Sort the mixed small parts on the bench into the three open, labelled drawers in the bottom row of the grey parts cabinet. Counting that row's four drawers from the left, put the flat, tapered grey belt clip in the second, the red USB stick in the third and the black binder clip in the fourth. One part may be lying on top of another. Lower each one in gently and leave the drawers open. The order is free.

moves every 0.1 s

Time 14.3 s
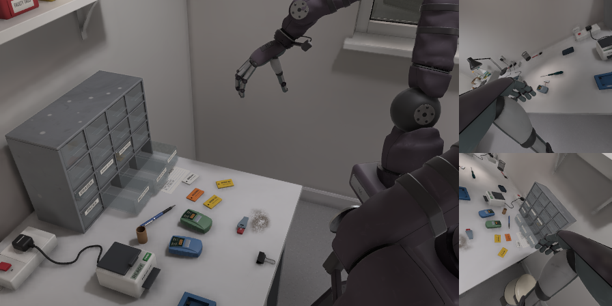C537 R528642518500600500402500482114t515476637i521609641m504609641r487610636l472611618e629545497 L515642306500600500598500518114t515524637i521391641m504391641r487390636l472389618e614545345

R501499500 L501499500
R501500500 L501498500
Re497495501 L501494500e500495500
Re494490502 L501489500e500490500
Re491484503 L501484500e500484500
Re488480503 L501480500e500480500
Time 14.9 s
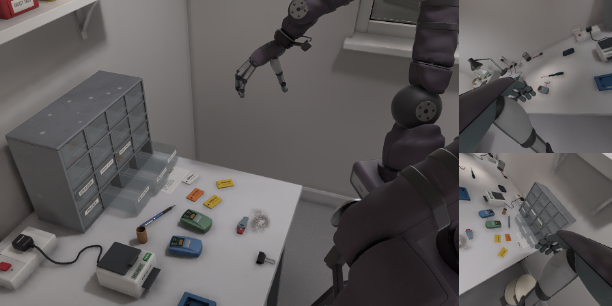C537 R528642518500600500402500482114t515476637i521609641m504609641r487610636l472611618e628543498 L515639306500600500598500518114t515524637i521391641m504391641r487390636l472389618e614543344

Re486477504 L501477500e500477500
Re485476504 L501475500e500475500
Re485477504 L501476500e500476500
Re486480504 L502479500e500479500
R501499500e489484503 L502483500e500483500
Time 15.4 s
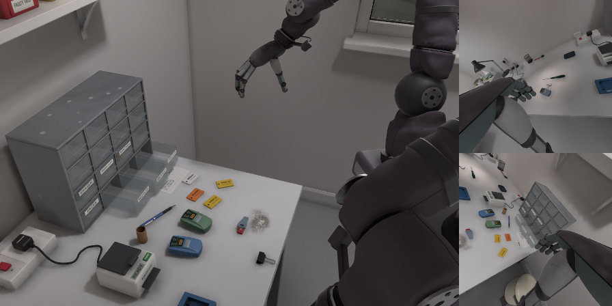C537 R528642518500600500402500482114t515476637i521609641m504609641r487610636l472611618e622534499 L515630306500600500598500518114t515524637i521391641m504391641r487390636l472389618e614534344

Re493489502 L501489500e500489500
Le500494500
L501497500
hold
hold
Rm500499500
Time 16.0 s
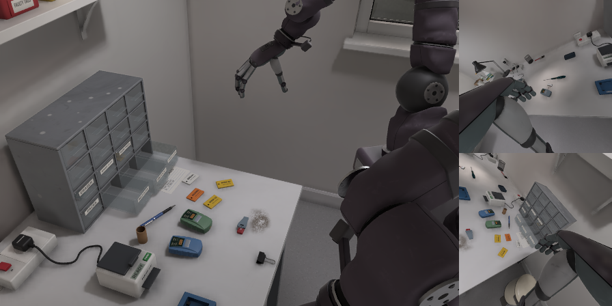C537 R528642518500600500402500482114t515476637i521609641m504609641r487610636l472611618e620532500 L515628306500600500598500518114t515524637i521391641m504391641r487390636l472389618e614531344

Ri498500500m500482499r500490501l500498501
Ri496500500m500448483r501455493l499475508
Ri495500500m502434456r502431468l501436497
Ri496500500m503452448r503439442l505424462
Rm502479464r502469445l506452438
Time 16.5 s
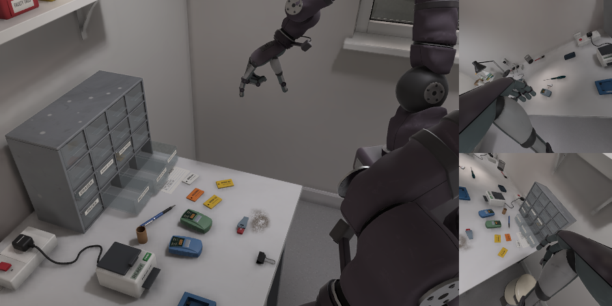C537 R528642518500600500402500482083t515475637i515609641m506538592r490534590l475533598e620532500 L515628306500600500598500518114t515524637i521391641m504391641r487390636l472389618e614531344

Rm501495486r501492473l504486452
Rm500498492r501500489l502502483
Rl501502495
R499505498t500510502i500488500
R493515494501502500500t500511502
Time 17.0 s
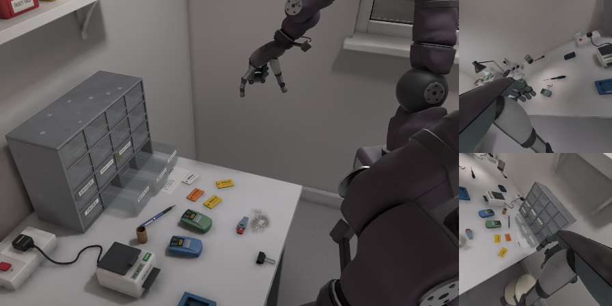C537 R527643518500600500402500482074t515479638i515602641m506535580r491532571l478532563e620532500 L515628306500600500598500518114t515524637i521391641m504391641r487390636l472389618e614531344

R486528488502504500500t500515502i500488500
R478541483504505500500i500488500
R474550478504506500500i500488500
R473554474505507500500t500502498i500488500
R475554469505507500500t500505498i500488500
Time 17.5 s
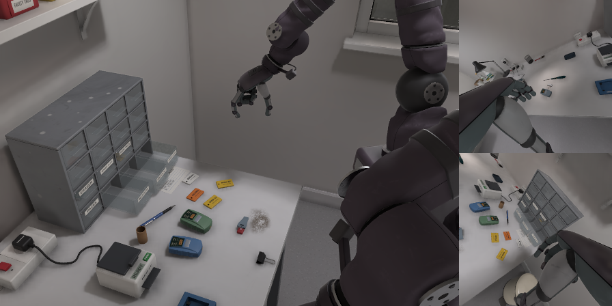C537 R518660511501600505401501489051t515493640i515583641m506535580r491532571l478532563e600533497 L515628306500600500598500518114t515524637i521391641m504391641r487390636l472389618e614531344

R478552463505507500500t500509499i500488500
R482548455505508500500t500511500i500488500e442520489
R485543448507511500500t500511500i500495500e442519477
R489537442509514500500t500510500i500495500e445518465
R494531438510514499500t500508500i500497500
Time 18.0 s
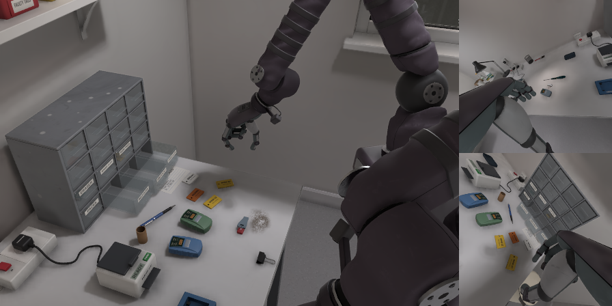C537 R511678493503599513400502503028t515510640i515570641m506535580r491532571l478532563e575540491 L515628306500600500598500518114t515524637i521391641m504391641r487390636l472389618e615531344

R497527436509514499500t500506500
R499524435509513499500t500498500i500497499r500500499
R500523434509513500500t500506499i501488497m500500497r500500497l500500498
R500522433509513500500t500502500i500501500m500500499r500500499l499500500
R500522433508512499500t500501500i500502501r500500501l499500500
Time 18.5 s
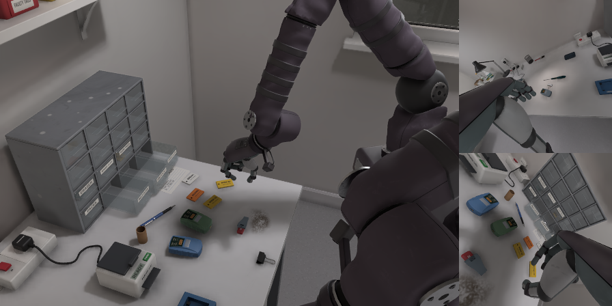C537 R510688467507597525402501522019t515515640i515564640m506535579r491532569l477532562e559548470 L515628306500600500598500518114t515524637i521391641m504391641r487390636l472389618e615531344

R500522435508512499500t500501500i500507501m500500502l500500501
R500525441507511499500t500501500i500502500m500500501
R500529450506510499500
R501531463504507500500
R501532478
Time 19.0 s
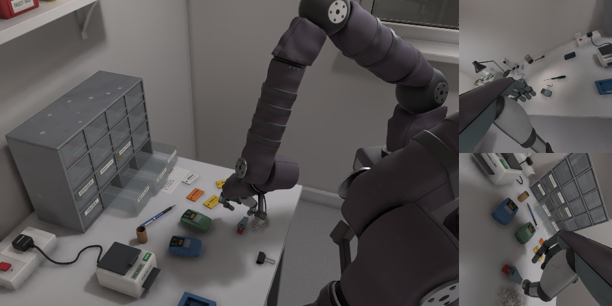C537 R509699447512594532406500535021t515516640i515568640m506535580r491532570l478532563e549561450 L515628306500600500598500518114t515524637i521391641m504391641r487390636l472389618e615531344

R501526489
hold
R500507499
hold
hold
hold
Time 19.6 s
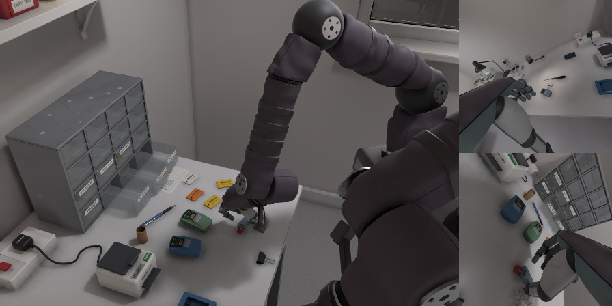C537 R509704445512594532407500536021t515516640i515568640m506535580r491532570l478532563e545567445 L515628306500600500598500518114t515524637i521391641m504391641r487390636l472389618e615531344

hold
hold
R501499501
R501498502
hold
hold
R501499501
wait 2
R503506499500502500500
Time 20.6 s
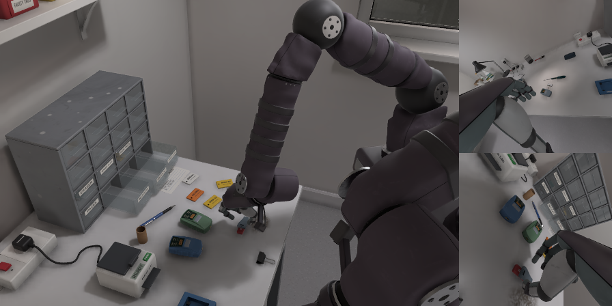C537 R510704445512594532407500536021t515516640i515568640m506535580r491532570l478532563e546566446 L515628306500600500598500518114t515524637i521391641m504391641r487390636l472389618e615531344

R504512497500503500500
R504515497
R503514499
R502509500500501500500
hold
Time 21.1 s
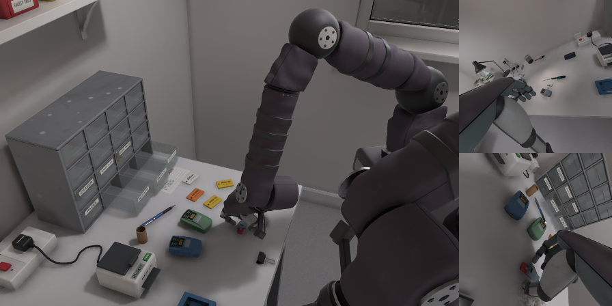C537 R511709444513594532408500538021t515516640i515568640m506535580r491532570l478532563e544570443 L515628306500600500598500518114t515524637i521391641m504391641r487390636l472389618e615531344

hold
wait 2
Rt500505500i500496500
hold
Rt500505500
Rt500504500i500496500
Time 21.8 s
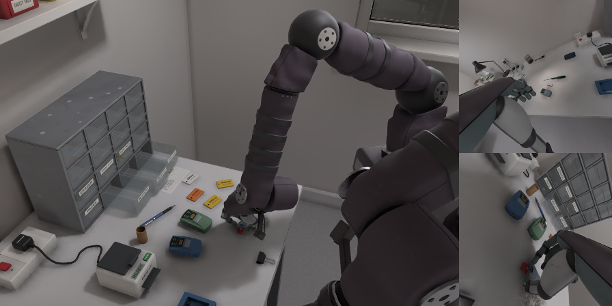C537 R511709444513594532408500538014t515520640i515564640m506535580r491532570l478532563e544571443 L515628306500600500598500518114t515524637i521391641m504391641r487390636l472389618e615531344

Rt500504500
Rt500504500i500496500
Rt500504500i500496500
Rt500502499i500498499m500500499r500500499l500500499
Rt500503499i500497499m500500497r500500497l500500497
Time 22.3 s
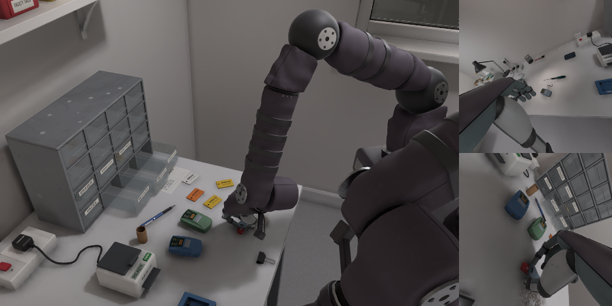C537 R511709444513594532408500538010t515523640i515561640m506535579r491532570l478532562e544571443 L515628306500600500598500518114t515524637i521391641m504391641r487390636l472389618e615531344

Rt500505499i500495499m500500496r500500496
Rm500500496r500500496l500500497
Rm500500496r500501497l500501497
R500497501
R500493501
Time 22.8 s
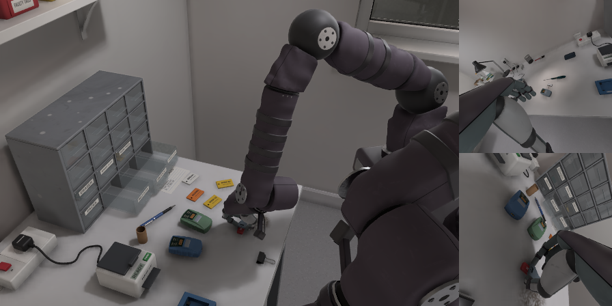C537 R510709444513594532408500538009t515524640i515561641m506535573r491533565l478533557e544571443 L515628306500600500598500518114t515524637i521391641m504391641r487390636l472389618e615531344

R500484501
R499475501
R497470502m500501499r500500499
R495470502
R495477503
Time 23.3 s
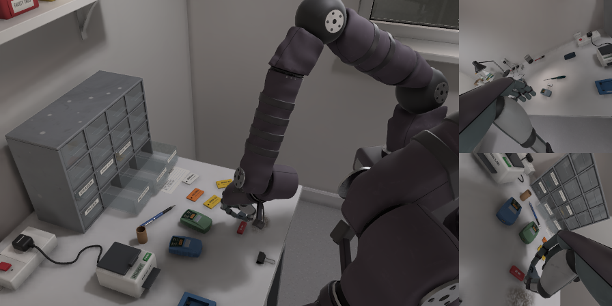C537 R509699445513594532408500538009t515524640i515561641m506536572r491533564l478533557e547564447 L515628306500600500598500518114t515524637i521391641m504391641r487390636l472389618e615531344

R497486502
hold
hold
hold
hold
R488494504499497500500
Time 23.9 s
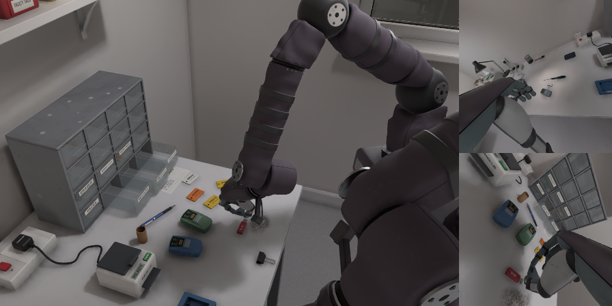C537 R509697445513594532408500538009t515524640i515561641m506536572r491533564l478533557e548562449 L515628306500600500598500518114t515524637i521391641m504391641r487390636l472389618e615531344

R474488509498494501500
R457481515497491501500
R446478519496489502500 L501499501
R438476521496487502500
R434478522496487502500
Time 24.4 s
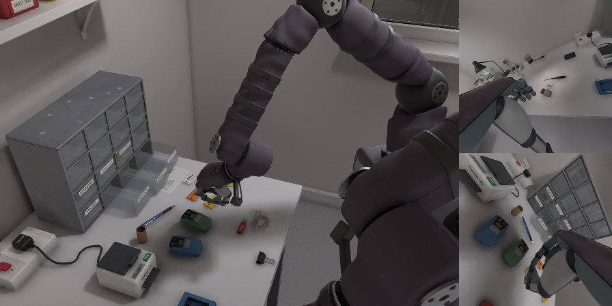C537 R490690451508595529403500526009t515524640i515561641m506536572r491533564l478533557e548559457 L515628306500600500598500518114t515524637i521391641m504391641r487390636l472389618e615531344

R432481523496486503500
R431485523495486503500
R431489523495485503500
R430493523495485503500
R430496523495485503500
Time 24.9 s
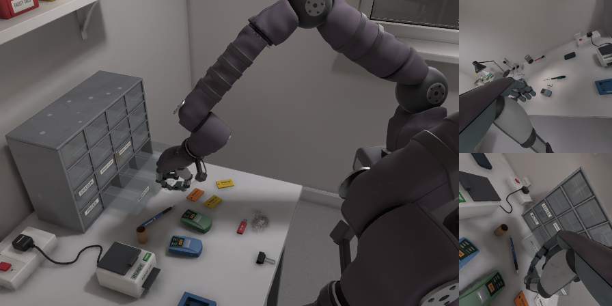C537 R462686459500597524400499507009t515524640i515561641m506536572r491533564l478533557e545564470 L515628306500600500598500518114t515524637i521391641m504391641r487390636l472389618e615531344

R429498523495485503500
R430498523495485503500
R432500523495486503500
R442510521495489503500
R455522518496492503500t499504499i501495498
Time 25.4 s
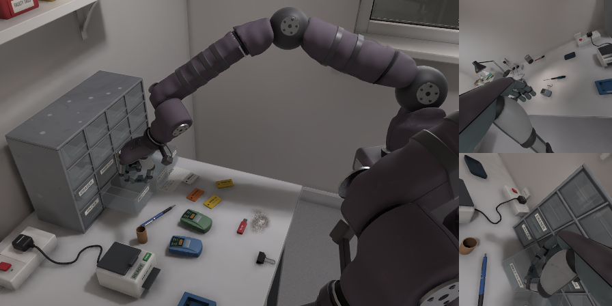C537 R435687467494598519401496488009t515524640i515561641m506536572r491533564l478533557e538583487 L515628306500600500598500518114t515524637i521391641m504391641r487390636l472389618e615531344

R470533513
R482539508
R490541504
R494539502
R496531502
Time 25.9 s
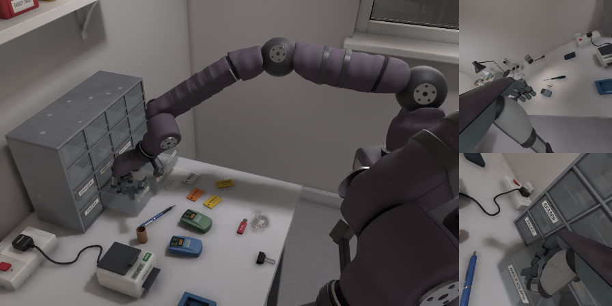C537 R428702471492598517401495486006t514526639i516558639m506536572r491533564l478533557e534603490 L515628306500600500598500518114t515524637i521391641m504391641r487390636l472389618e615531344

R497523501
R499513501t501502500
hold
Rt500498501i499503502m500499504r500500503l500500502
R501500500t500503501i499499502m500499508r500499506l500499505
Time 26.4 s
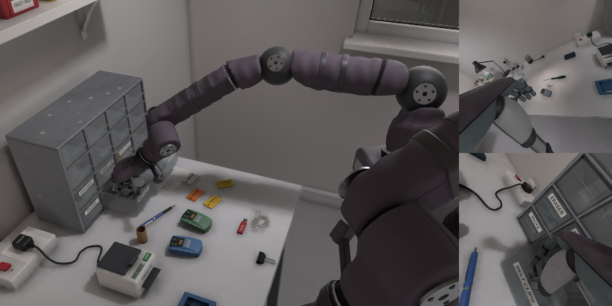C537 R427706471492598517401494486004t515527639i515558640m506535574r491533565l478533558e533608489 L515628306500600500598500518114t515524637i521391641m504391641r487390636l472389618e615531344

Ri499498501r500499506l500499505
Rt500505500i500494500
Rt500498500i500499500
Rt500488500i500509500
hold
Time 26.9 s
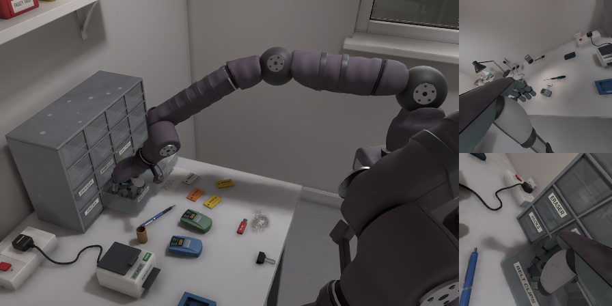C537 R427707471492598517401494486008t515524640i515560641m507535580r491532570l478532563e533609489 L515628306500600500598500518114t515524637i521391641m504391641r487390636l472389618e615531344

hold
Rt500496500
hold
hold
Rt500499499
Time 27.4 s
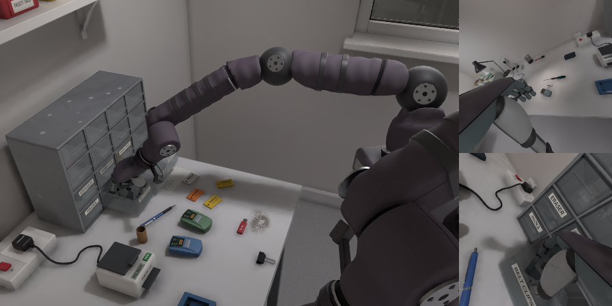C537 R427707471492598517401494486016t515518640i515565641m507535580r491532570l478532563e533609489 L515628306500600500598500518114t515524637i521391641m504391641r487390636l472389618e615531344

hold
hold
hold
hold
Rt500500501
hold
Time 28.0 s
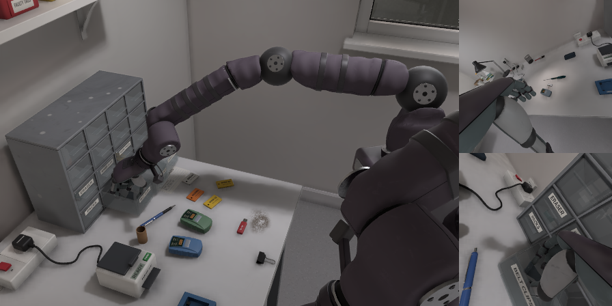C537 R427707471492598517401494486017t515518639i515565641m507535580r491532570l478532563e533609489 L515628306500600500598500518114t515524637i521391641m504391641r487390636l472389618e615531344

R502498500t500501501
Rt500501500
hold
hold
R503487498
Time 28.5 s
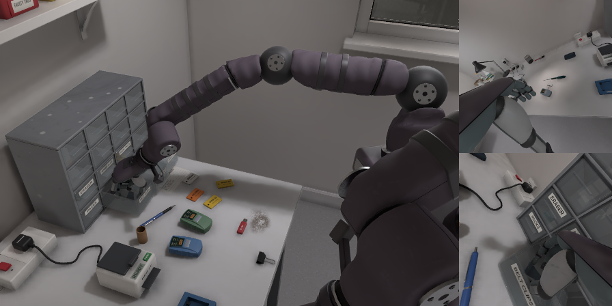C537 R427706471492598517401494486016t515519640i515565641m507535580r491532570l478532563e533608489 L515628306500600500598500518114t515524637i521391641m504391641r487390636l472389618e615531344

R506474497
R508457496
R512448494499502500500
R521449492498505500500
R533457489497508499500
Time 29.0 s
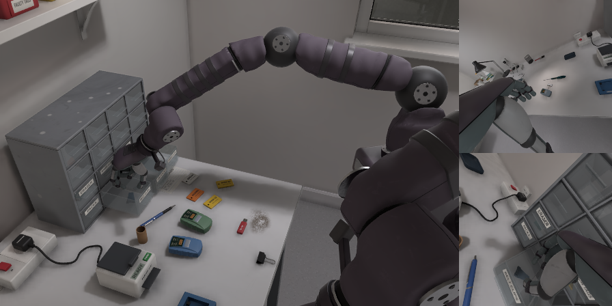C537 R430692469492598516401494487016t515519640i515565641m507535580r491532570l478532563e536594491 L515628306500600500598500518114t515524637i521391641m504391641r487390636l472389618e615531344

R548472486496510499500
R560485484496511499500e519437475
R568494483496511498500e520440466
R572498484496511498500e521446462
R573500484496512498500e521454465
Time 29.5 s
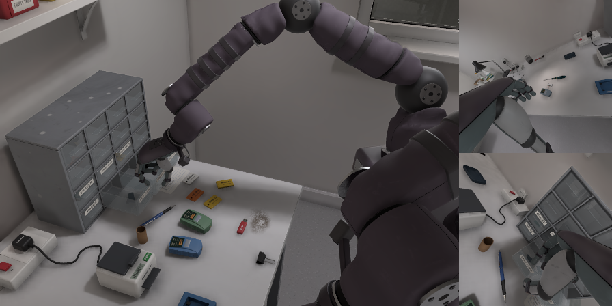C537 R452685462494599511400494501016t515519640i515565641m507535580r491532570l478532563e543569481 L515628306500600500598500518114t515524637i521391641m504391641r487390636l472389618e615531344

R573502484496512498500
R573504483496512498500
R572508483496512498500
R572512483496512499500
R571516483497511499500
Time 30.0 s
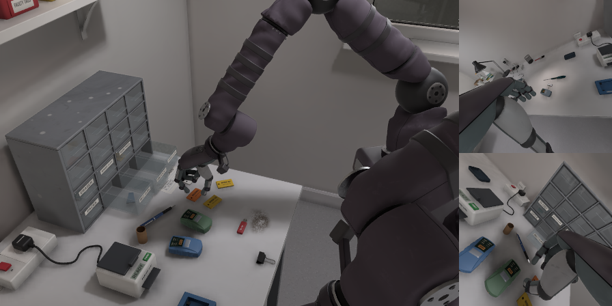C537 R481687455498600506402497518016t515519640i515565641m507535580r491532570l478532563e551556472 L515628306500600500598500518114t515524637i521391641m504391641r487390636l472389618e615531344

R570519483497511499500
R567522483496511499500
R562528484496510499500
R555533486496509499500
R539535491498506499500e480526489
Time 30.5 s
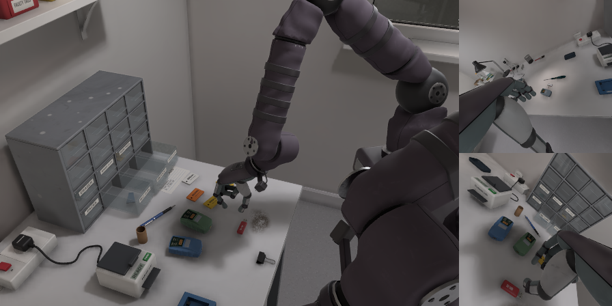C537 R506697448499600501405499532016t515519640i515565641m507535580r491532570l478532563e549557468 L515628306500600500598500518114t515524637i521391641m504391641r487390636l472389618e615531344

R524533495499504499500
R511523498
R505513499
hold
hold
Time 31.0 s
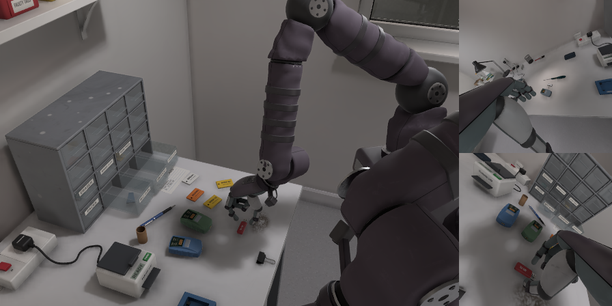C537 R512706447500600500406500535016t515519640i515565641m507535580r491532570l478532563e544565465 L515628306500600500598500518114t515524637i521391641m504391641r487390636l472389618e615531344

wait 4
R500500501
hold
hold
hold
R500505501
R500510502
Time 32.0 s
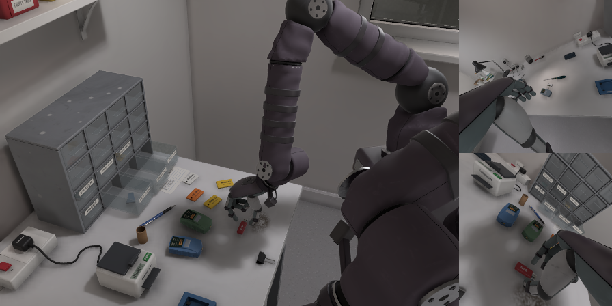C537 R512707447500600500406500535016t515519640i515565641m507535580r491532570l478532563e544565465 L515628306500600500598500518114t515524637i521391641m504391641r487390636l472389618e615531344

R500513502500501500500
R500511501
R501507501
hold
hold
Ri500501500
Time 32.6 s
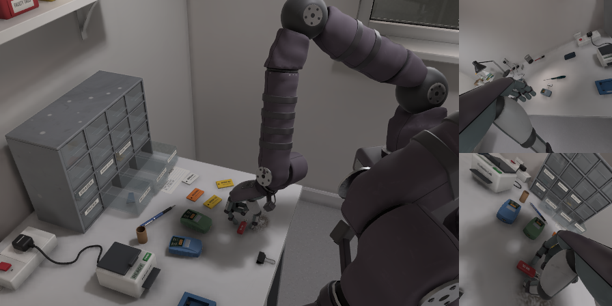C537 R512710447500600500407500536016t515519640i515564641m507535580r491532570l478532563e542569464 L515628306500600500598500518114t515524637i521391641m504391641r487390636l472389618e615531344

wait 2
Rt500505500i500495500
hold
Rt500505500
Rt500505500i500495500
Ri500495500
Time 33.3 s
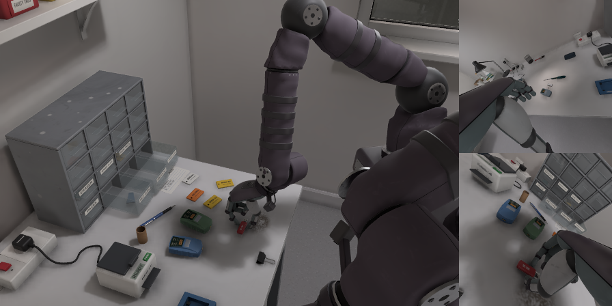C537 R512710447500600500407500536008t515524640i515560641m507535580r491532570l478532563e542569464 L515628306500600500598500518114t515524637i521391641m504391641r487390636l472389618e615531344

R501501500t500505500i500495500
Rt500505500i500495500
Rt500501499i500498499
Rt501504499i501495498m500500498r500500498l500500499
Rt501506498i501493497m500500496r500500496l500500497
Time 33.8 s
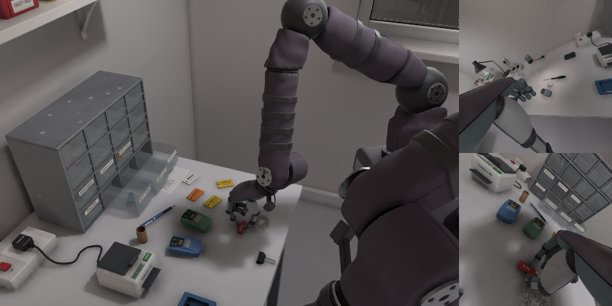C537 R511710447500600500407500536004t515527639i515557640m507535580r491532570l478532562e542569464 L515628306500600500598500518114t515524637i521391641m504391641r487390636l472389618e615531344

hold
Rm500500496r500500496l500500497
R501498500m500500496r500501496l500501497
R501494501m500500496l500501497
R501485501m500500496r500501497l500501497
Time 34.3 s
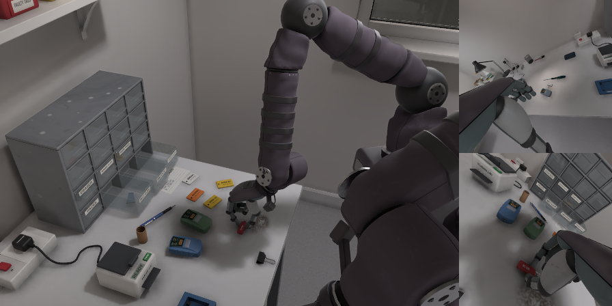C537 R512710447500600500407500536003t515527639i515556640m507535573r491533563l478533557e542568464 L515628306500600500598500518114t515524637i521391641m504391641r487390636l472389618e615531344

R499474502m500500496r500501497l500501497
R498469502
R495470503m500501498r500501498l500501498
R496477503
R497486503
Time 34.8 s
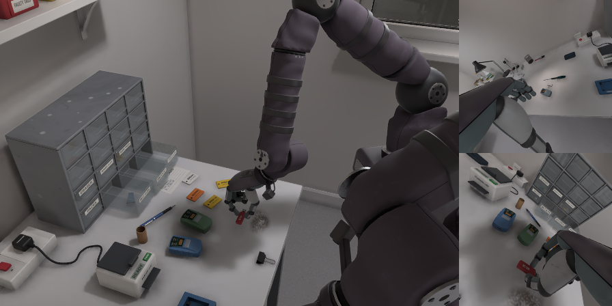C537 R510700448500600500407500536004t515527639i515556640m507536568r491535560l478534554e548560467 L515628306500600500598500518114t515524637i521391641m504391641r487390636l472389618e615531344

hold
hold
hold
hold
R490494507500502500500
R477488514501504500500
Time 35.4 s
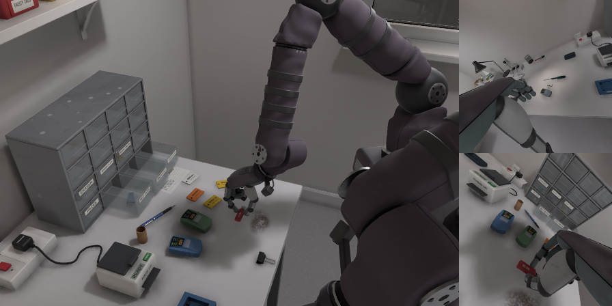C537 R509698449500600500407500536004t515527639i515556640m507536568r491535559l478534553e549558468 L515628306500600500598500518114t515524637i521391641m504391641r487390636l472389618e615531344

R462480524502507499500
R451476530503508499500
R444474534503509499500e503498519
R441476535503509499500
R439479537503510499500
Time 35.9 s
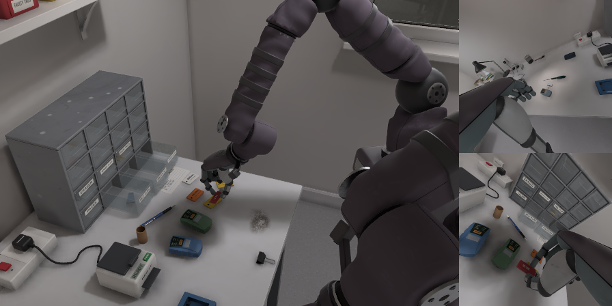C537 R491690460502600504411500546004t515527639i515556640m507536568r491535559l478534553e551556473 L515628306500600500598500518114t515524637i521391641m504391641r487390636l472389618e615531344

R438484538503510499500
R437489538503511499500
R437493538503511499500
R437496538503511499500
R437498539503510499500
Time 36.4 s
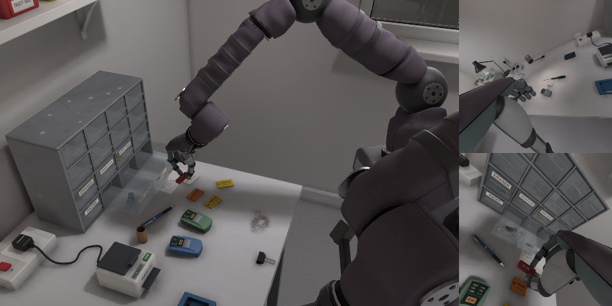C537 R466686475505600508419499559004t515527639i515556640m507536568r491535559l478534553e545565479 L515628306500600500598500518114t515524637i521391641m504391641r487390636l472389618e615531344

R437499539503510499500
R439501538503510500500
R446511532503508500500
R457522525502506500500
R471533515502504500500
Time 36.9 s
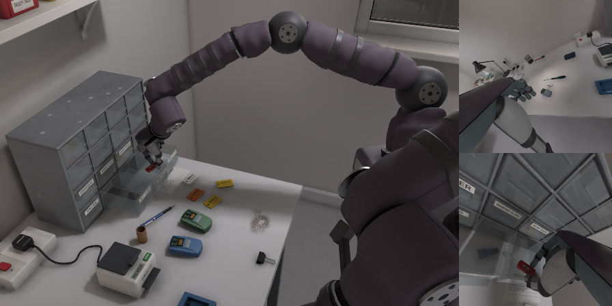C537 R443688489508599511427499568004t515527639i515556640m507536568r491535559l478534553e536586482 L515628306500600500598500518114t515524637i521391641m504391641r487390636l472389618e615531344

R483539508501502501500
R491540502
R494537501
R496530500
R497523500
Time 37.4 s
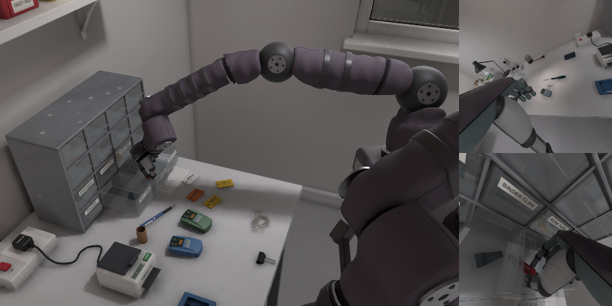C537 R438703491508599511428498570004t515527639i515556640m507536568r491535559l478534553e531603480 L515628306500600500598500518114t515524637i521391641m504391641r487390636l472389618e615531344

R499513500
hold
R501501500
hold
hold
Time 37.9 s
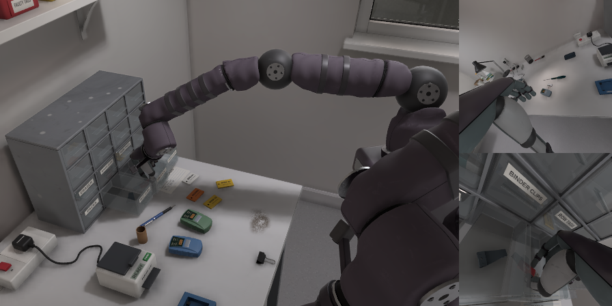C537 R437707491508599511428498570004t515527639i515556640m507536568r491535559l478534553e531606480 L515628306500600500598500518114t515524637i521391641m504391641r487390636l472389618e615531344

hold
hold
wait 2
Rt500503499i501497499
Rt500501500i500499500
Rt500498500i500502500
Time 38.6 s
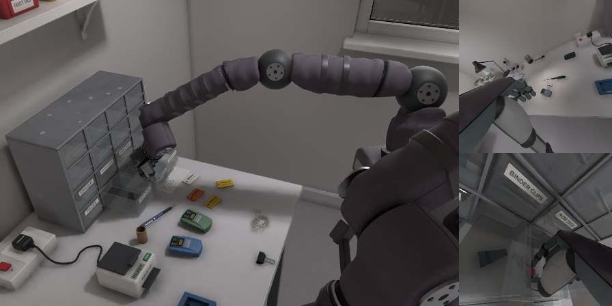C537 R437707491508599511428498570004t515527639i515557640m507536568r491535559l478534553e531606480 L515628306500600500598500518114t515524637i521391641m504391641r487390636l472389618e615531344

Rt500496500i500504500
hold
Ri500502500
hold
hold
R502492499
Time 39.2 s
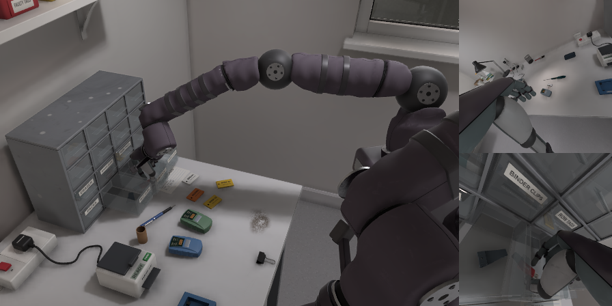C537 R437707491508599511428498570010t515523639i515560640m507536568r491535559l478534553e531606480 L515628306500600500598500518114t515524637i521391641m504391641r487390636l472389618e615531344

R504481499
R506466499m500499503r500499503l500499503
R507453500501498500500i500501500m500499507r500498506l500498505
R510449497501493500500m500500508r500499507l500498506
R514452494502487500500m500500507r500499506l500499505e515447506
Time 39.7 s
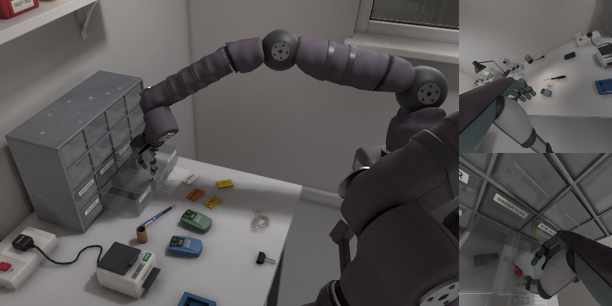C537 R439693490507599513426497567010t515523639i515561640m507535576r491533566l478532559e533594481 L515628306500600500598500518114t515524637i521391641m504391641r487390636l472389618e615531344

R520464488502481500500m500500505r500499504l500499504
R527478481503478500500r500499503
R532489474503476500500t500499500
R537496469503475500500
R539498467503475500500
